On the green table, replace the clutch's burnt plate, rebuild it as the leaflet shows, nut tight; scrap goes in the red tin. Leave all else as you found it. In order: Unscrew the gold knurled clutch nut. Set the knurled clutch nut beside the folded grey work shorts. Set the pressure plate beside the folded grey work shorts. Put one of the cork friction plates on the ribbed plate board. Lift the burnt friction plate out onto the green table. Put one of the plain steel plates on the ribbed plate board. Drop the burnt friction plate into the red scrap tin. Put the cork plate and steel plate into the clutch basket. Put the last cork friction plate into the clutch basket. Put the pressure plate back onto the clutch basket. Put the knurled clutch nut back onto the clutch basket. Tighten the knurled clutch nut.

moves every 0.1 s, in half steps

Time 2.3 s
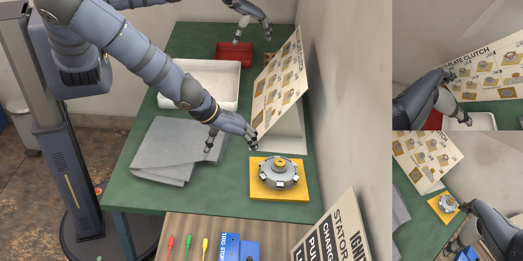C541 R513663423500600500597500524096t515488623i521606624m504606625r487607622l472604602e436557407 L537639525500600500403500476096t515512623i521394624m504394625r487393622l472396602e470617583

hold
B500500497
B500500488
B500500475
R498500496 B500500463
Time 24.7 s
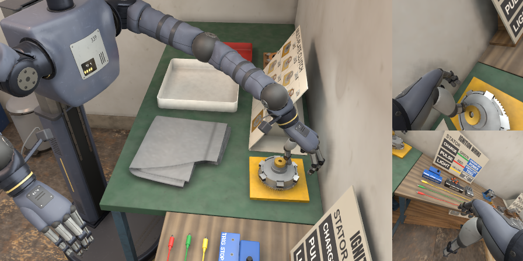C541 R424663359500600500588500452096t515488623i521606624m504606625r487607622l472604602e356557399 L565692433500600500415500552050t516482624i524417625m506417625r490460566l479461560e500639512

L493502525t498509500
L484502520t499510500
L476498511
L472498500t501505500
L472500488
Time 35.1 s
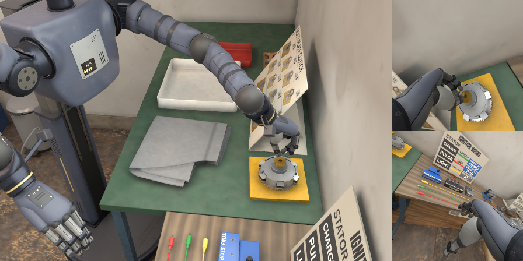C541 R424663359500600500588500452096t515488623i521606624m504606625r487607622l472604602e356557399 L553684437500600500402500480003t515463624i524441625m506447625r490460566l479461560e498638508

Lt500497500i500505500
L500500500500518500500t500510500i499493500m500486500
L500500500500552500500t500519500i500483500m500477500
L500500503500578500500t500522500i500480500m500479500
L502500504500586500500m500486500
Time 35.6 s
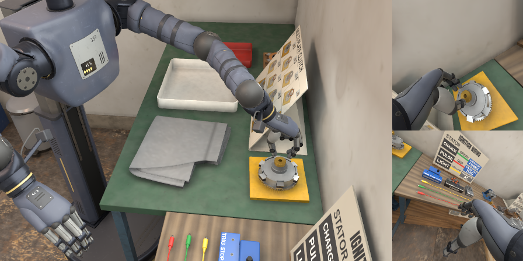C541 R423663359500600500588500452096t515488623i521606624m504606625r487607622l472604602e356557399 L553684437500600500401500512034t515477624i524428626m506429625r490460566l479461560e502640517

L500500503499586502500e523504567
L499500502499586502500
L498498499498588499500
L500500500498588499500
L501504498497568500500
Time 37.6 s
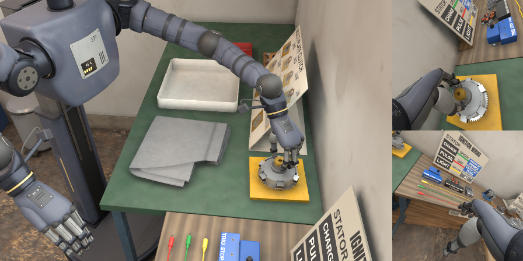C541 R424663359500600500588500452096t515488623i521606624m504606625r487607622l472604602e356557399 L552692436500600500452500588030t515477624i524432626m506432626r490460566l479461560e504644528

Lt500501500m500503500
Lt500495499i499505499m500502499l500500499
Lt500489498i499508498m500504498r500500497l500500497
L499500502500494500500
L499500502500464500500i499507498m500505498r500500497l501500497
L499500502500432500500r500500497l501499498
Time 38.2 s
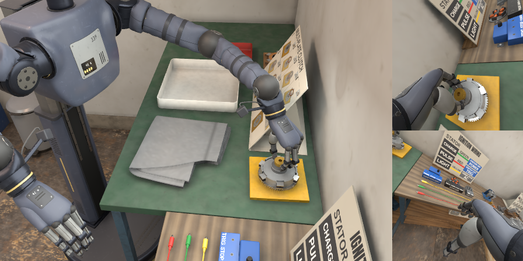C541 R424663359500600500588500452096t515488623i521606624m504606625r487607622l472604602e356557399 L552692436500600500438500578027t514476624i524434626m507433625r490460563l479460556e504644528

L500500503500416500500t502489498m500506498l501499498
L500500503500412500500t503488497i499508498m499507498r500500497l500500498
L500500500500410500500t503487497i498509498l500500498
L500500500500408500500t502486497m499508498r500499497l500500498
L500500500501410498500l500500498
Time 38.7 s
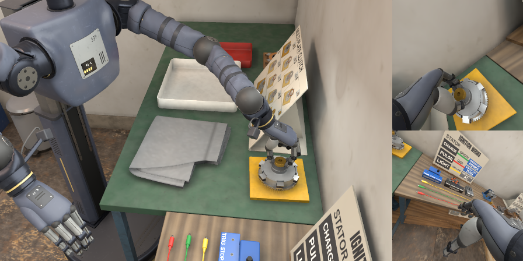C541 R424663359500600500588500452096t515488623i521606624m504606625r487607622l472604602e356557399 L552692436500600499400500508027t515476624i524434626m506433626r490459558l479460553e500645517

L499500502503414500500r500499498l500499498
L499498502502440501500t502485496e468474431
L497496500500472500500m500506497r499499499l500499499
L499494502500488500500
L499492502500492500500e499482489
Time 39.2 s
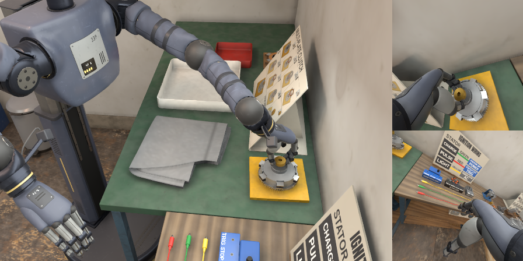C541 R424663359500600500588500452096t515488623i521606624m504606625r487607622l472604602e356557399 L552691436500600500405500470027t516476624i524434626m506434625r490458557l478458551e494641503

L500490500500492500500t501486497r500499499e499478489
L500488500500492500500e499482492
L498486499500494500500e499486492
L500482500500496500500e501484496
L500474500e504480498
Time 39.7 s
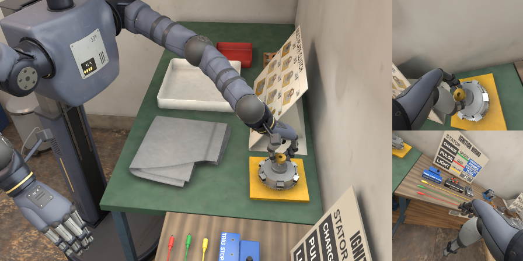C541 R424663359500600500588500452096t515488623i521606624m504606625r487607622l472604602e356557399 L552687436500600500406500465026t516476624i523435626m506434625r490457556l478458551e494636501

L499472502e507482501
L499480502e506490502
Lt500485496m500506498e503494500
hold
hold
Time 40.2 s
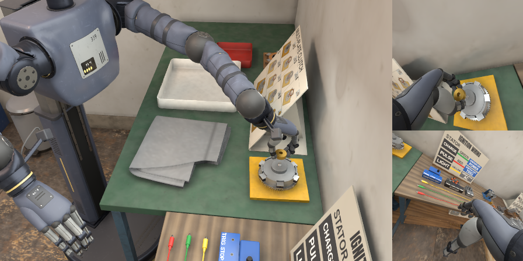C541 R424663359500600500588500452096t515488623i521606624m504606625r487607622l472604602e356557399 L552684436500600500406500465026t515476624i523435626m506434625r490457556l478458551e495633502

L494502501500504500500
L487500500500510500500
L478502498500516500500
L468502498500524500500
L460504499500530500500
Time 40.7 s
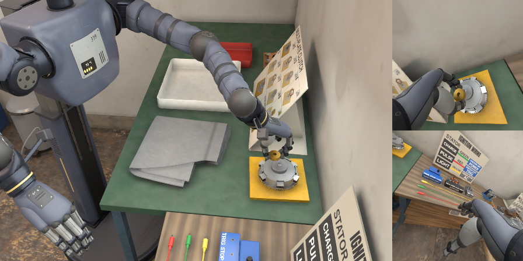C541 R424663359500600500588500452096t515488623i521606624m504606625r487607622l472604602e356557398 L547685436500600500402500479026t515475624i523435626m506433625r490457556l478458551e498635507

L454504500500536500500
L450504499500538500500
L450504499500538500500
L451504497500538503500
L451504497500538503500e514502534
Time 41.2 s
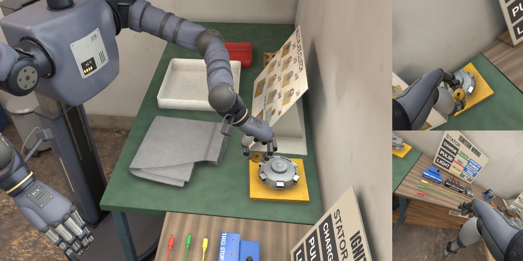C541 R424663359500600500588500452096t515488623i521606624m504606625r487607622l472604602e356557398 L534686435500600500401500514026t515475624i523435626m506433625r490457556l478458551e502639519

L450504496500538500500
L448504497500538500500
L450508499499538502500
L454512500499536502500
L460526499500530500500
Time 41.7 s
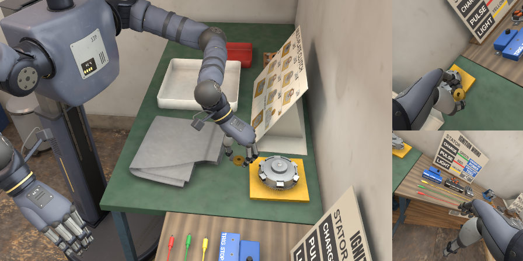C541 R424663359500600500588500452096t515488623i521606624m504606625r487607622l472604602e356557399 L521689434500600499411501546026t515475624i523435626m506433625r490457556l478458551e505641527

L468544498502524501500
L477564497502518501500e494526508
L484574498500512500500e491530508
L490568500499508502500e491530505
L494552501e492524501
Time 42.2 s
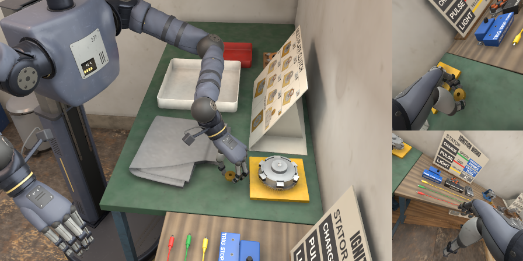C541 R424663359500600500588500452096t515488623i521606624m504606625r487607622l472604602e356557399 L516705434499600500418499557026t515475624i523435626m506433625r490457556l478458551e503648529

L499536502
L500524500498500499500t500489498i500506499m500505499
L500512500t500496500i500502500m500502500
Lt500501500i500499500m500499500
Lt500502500i499497500m500498500
Lt500503500i499496500m500497500
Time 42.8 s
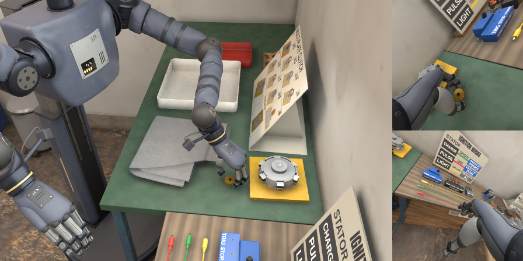C541 R424663359500600500588500452096t515488623i521606624m504606625r487607622l472604602e356557399 L516710434500600499418500557030t515478625i524433626m506432625r490457556l478458551e502651529

Lt500504500i500496500m500496500
Lt501508500i500488500m500492500r500500503l500501501
Lt501509500i500487499r500501504l501502505
Lt500504500i500489499r500502507l500501504
Lt500499500i501497500r500501504l500501503
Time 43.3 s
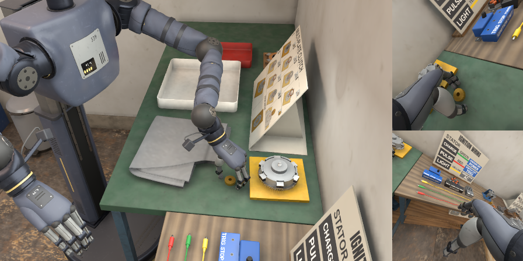C541 R424663359500600500588500452096t515488623i521606624m504606625r487607622l472604602e356557399 L516710434500600500418500557050t515486625i523419625m506424625r490459561l478460555e502651529

Li500503500m500498500r500499503l500500502
Lt500497500i500504500m501498500r500500502
Li500503500r500500502l501500502
hold
Lr500501501l500500502
L500498500t500498499m499500500r500501501
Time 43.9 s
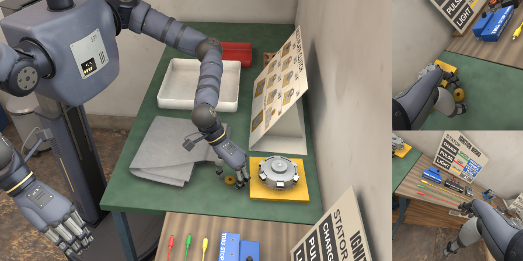C541 R424663359500600500588500452096t515488623i521606624m504606625r487607622l472604602e356557399 L516710434500600500418500557046t515484625i524423625m507422625r490459565l478460559e502651529

L500488500r500501501
L503474500t499500500
L504454501t500501500
L507438501
L522428502
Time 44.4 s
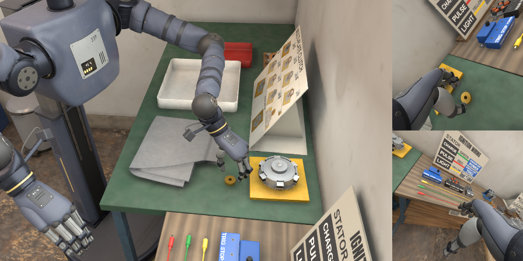C541 R424663359500600500588500452096t515488623i521606624m504606625r487607622l472604602e356557399 L517699434500600499418500557046t515483624i524423625m506422625r490460566l478460559e503647529

L539428503t500505500i500496500m500496500e515458504
L563444504t500508500i500493500m500493500e513458506
L583462505
L595480506
L597492506
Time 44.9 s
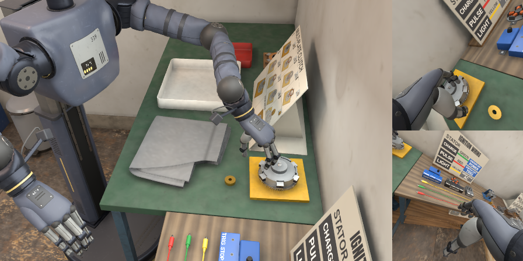C541 R424663359500600500588500452096t515488623i521606624m504606625r487607622l472604602e356557399 L537688435499600500418500557060t515491624i524416625m506415625r490460566l478460559e506639530

L587498506
L572500506
L552500503
L534500502
L516500502
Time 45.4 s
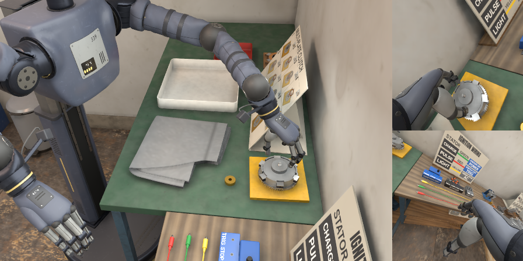C541 R424663359500600500588500452096t515488623i521606624m504606625r487607622l472604602e356557399 L552688436499600500418500557060t515491624i524416625m506415625r490460566l478460559e506638527

hold
L500500500
hold
L500502500
L498512499
L498522499
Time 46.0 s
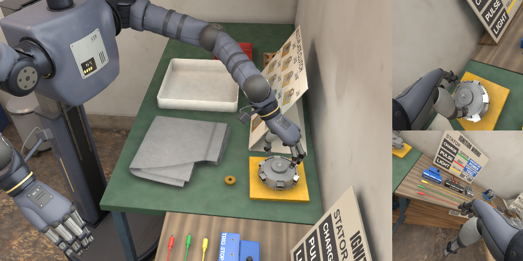C541 R424663359500600500588500452096t515488623i521606624m504606625r487607622l472604602e356557399 L552690436500600500418500557060t515491624i524416625m506415625r490460566l478460559e506638527

L500530500
L501532498
L500528500e498506496
L500520500
L502508501
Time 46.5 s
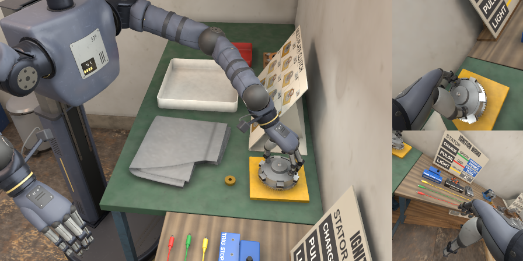C541 R424663359500600500588500452096t515488623i521606624m504606625r487607622l472604602e356557399 L552696436500600500418500557060t515491624i524416625m506415625r490460566l478460559e505641526

hold
hold
Lt500493500i500505500m500505500
hold
Li500505500m500505500
Lt500496500i500505500m500505500
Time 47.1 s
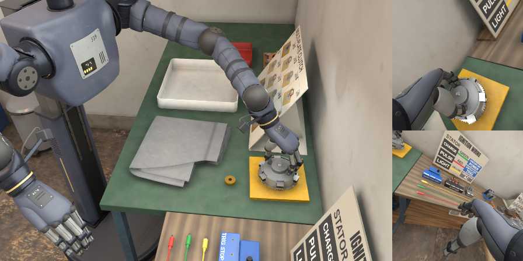C541 R424663359500600500588500452096t515488623i521606624m504606625r487607622l472604602e356557399 L552696436500600500418500557049t515485624i524421625m506421625r490460566l478460559e505641526

Li500505500m500505500
Lt500502500i500505500m500505500
Lt500502500i500505500m500505500
Lt500499500i500501500m501500500
Lt500491499i500502499m500502499r500500499l501500499
L499500502t501484498i499505499m500505498r500500497l501500498
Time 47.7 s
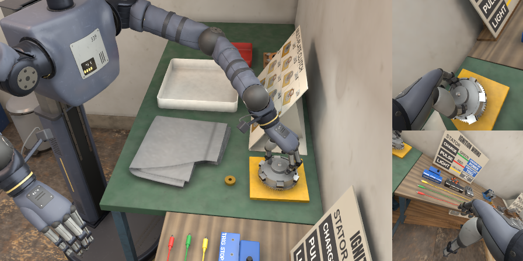C541 R424663359500600500588500452096t515488623i521606624m504606625r487607622l472604602e356557399 L552696436500600500418500557042t515484624i524426625m506426625r490460565l479460559e505641526

Lt501482498i499508499m500508498l501500497
Lr500500497
L500498500t501483497i499510498m500509498r500500497l500500498
L500492500r500500497l500500498
L500488500r500500497l500499498
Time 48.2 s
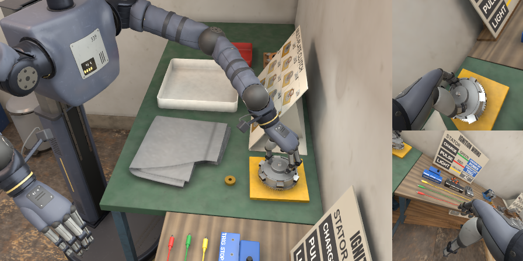C541 R424663359500600500588500452096t515488623i521606624m504606625r487607622l472604602e356557399 L552696436500600500418500557041t515482624i524427625m506426625r490460560l479460555e505641526

Lr500499497l501499498
hold
Lr500499498l500499498
hold
L500492500
L500480500r499499499l500500499
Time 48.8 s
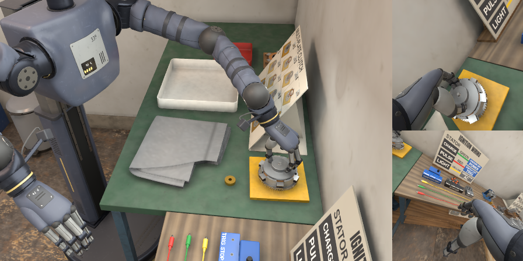C541 R424663359500600500588500452096t515488623i521606624m504606625r487607622l472604602e356557399 L552694436500600500418500557041t515483624i524427625m506427625r490459557l478458552e505640526

L498470499
L496470499
L482478496r500498499
L463486489500502500500
L439492480500504500500
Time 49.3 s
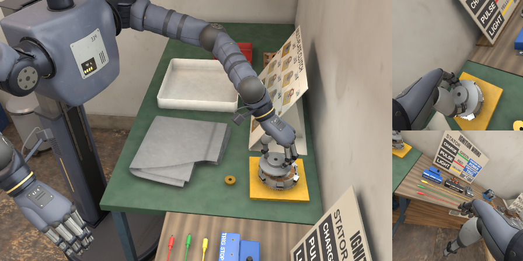C541 R424663359500600500588500452096t515488623i521606624m504606625r487607622l472604602e356557399 L547688434500600499418500558041t515482624i524427625m506427625r490457556l478458551e506638527

L419494474500506500500
L402496469502506501500e497498485
L395498465502506501500
L393500464500506500500
L391500464500506500500
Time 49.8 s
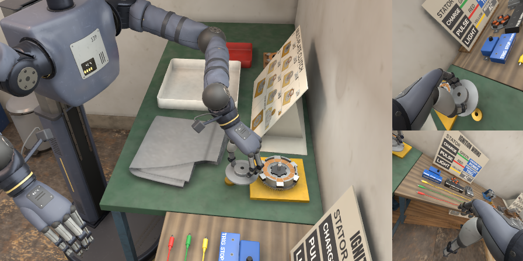C541 R424663359500600500588500452096t515488623i521606624m504606625r487607622l472604602e356557399 L521688425500600500422500562041t515483624i524427625m506427625r490457556l478459551e504639523

L396508466500506500500
L404522467500506500500
L421542473502506501500e479522468
L442560482e479528475
L466566491500502500500e483530486
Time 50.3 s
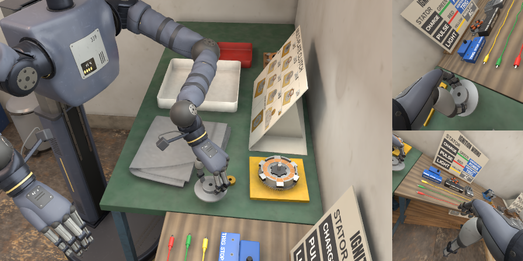C541 R424663359500600500588500452096t515488623i521606624m504606625r487607622l472604602e356557399 L500699418500600500425500566041t515483624i524427625m506427625r490457556l478459551e499645514

L482560496
L496546499
L500532500
L500518500t500491499i499504499m500504499
Lt500499500i500501500m500501500
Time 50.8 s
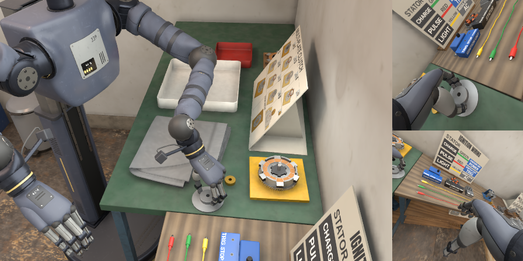C541 R424663359500600500588500452096t515488623i521606624m504606625r487607622l472604602e356557399 L499708418500600500425500566041t515483624i524427625m506426625r490457556l478459551e496651514

Lt500501500i500498500m500498500
Lt500503500i500497500m500497500
Lt500503500i500496500m500496500
Lt500507500i500493500m500493500r500501502l500501501
Lt500504500i500494500r500500504l501503503
Li500496500r500501504l501502505
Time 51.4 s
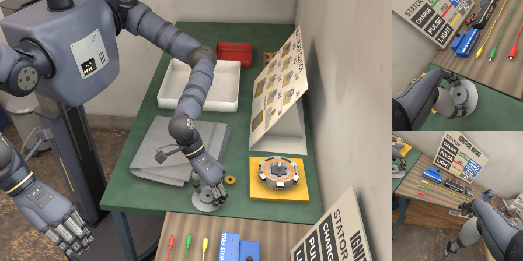C541 R424663359500600500588500452096t515488623i521606624m504606625r487607622l472604602e356557399 L498708418500600500425500566057t515490625i524418625m506418625r490457559l479461553e496651514

Ll500501503
Lr500503504l500500502
Lr500502504l500500502
Lr500501505
Lr500500502l501500502
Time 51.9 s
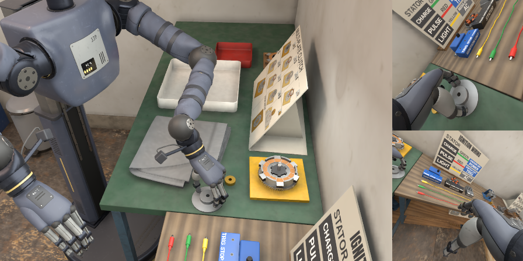C541 R424663359500600500588500452096t515488623i521606624m504606625r487607622l472604602e356557399 L498708418500600500425500566057t515490624i524418625m506417625r490460565l478461557e496651514

Lr500500502
Ll501500502
L500492500
L500480500l500500501
L503460502
L509442505
